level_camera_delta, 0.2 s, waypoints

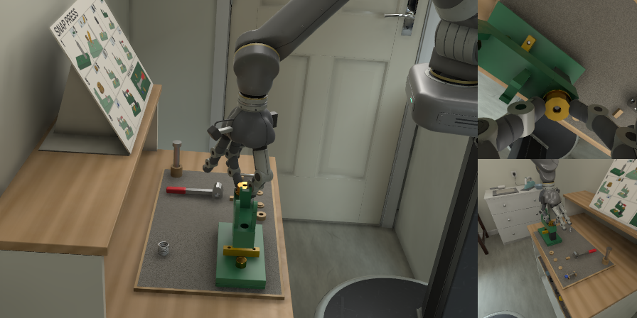R 59 625 1098, 0 100 0, -57 0 82, 25, tips 0 -26 175, 30 101 174, 0 23 178, -30 98 175. Camera 1546, 3 46 89, 100 -7 0

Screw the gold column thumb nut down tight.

R500500500501483499501t500498500i500498501m500502500r500501500
